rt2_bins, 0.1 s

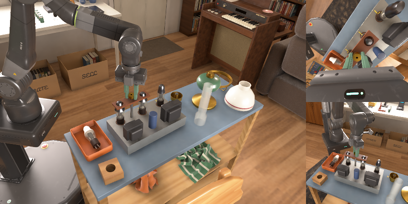R 579 -23 173, 0 0 -100, 100 -4 0, 24. Camera 738 -740 747, -8 77 -64, 99 14 5

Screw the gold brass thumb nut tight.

0 128 128 128 128 128 89 255
